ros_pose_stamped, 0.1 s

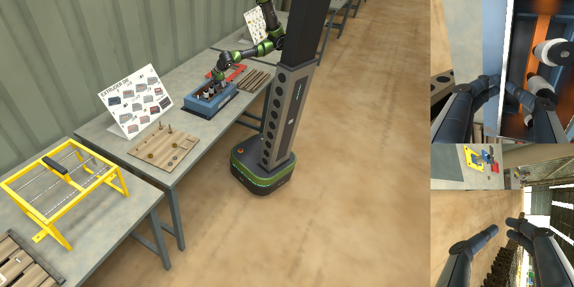R 262 -662 1245, 35 -87 -34, 13 -32 94, 12, tips 0 -15 146, 12 14 147, -12 14 146. L 164 379 950, -11 -4 -99, 94 33 -11, 8, tips 0 14 145, 12 -11 146, -12 -11 147. Base. Camera -980 1297 1846, 58 -45 -68, -61 -79 1
right_pose: {position: {x: 0.2619, y: -0.6622, z: 1.2453}, orientation: {x: 0.805, y: 0.156, z: 0.109, w: 0.562}}
right_gripper: {position: 0.0120}
right_thumb: {thumb_x: 0.0000, thumb_y: -0.0152, thumb_z: 0.1460}
right_index: {index_x: 0.0115, index_y: 0.0139, index_z: 0.1466}
right_middle: {middle_x: -0.0115, middle_y: 0.0140, middle_z: 0.1462}
left_pose: {position: {x: 0.1636, y: 0.3792, z: 0.9504}, orientation: {x: -0.577, y: -0.815, z: 0.046, w: 0.032}}
left_gripper: {position: 0.0078}
left_thumb: {thumb_x: 0.0000, thumb_y: 0.0138, thumb_z: 0.1449}
left_index: {index_x: 0.0115, index_y: -0.0112, index_z: 0.1460}
left_middle: {middle_x: -0.0115, middle_y: -0.0108, middle_z: 0.1465}
base: {forward: 0.0000, left: 0.0000, turn_left: 0.000}

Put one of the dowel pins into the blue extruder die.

right_pose: {position: {x: 0.2619, y: -0.6624, z: 1.2455}, orientation: {x: 0.805, y: 0.156, z: 0.108, w: 0.562}}
right_thumb: {thumb_x: 0.0000, thumb_y: -0.0151, thumb_z: 0.1460}
right_index: {index_x: 0.0115, index_y: 0.0138, index_z: 0.1459}
right_middle: {middle_x: -0.0115, middle_y: 0.0141, middle_z: 0.1462}
left_pose: {position: {x: 0.1602, y: 0.3946, z: 0.9804}, orientation: {x: -0.564, y: -0.824, z: 0.046, w: 0.030}}
left_gripper: {position: 0.0079}
left_thumb: {thumb_x: 0.0000, thumb_y: 0.0134, thumb_z: 0.1447}
left_index: {index_x: 0.0115, index_y: -0.0110, index_z: 0.1458}
left_middle: {middle_x: -0.0115, middle_y: -0.0106, middle_z: 0.1463}
base: {forward: -0.0002, left: 0.0001, turn_left: 0.000}
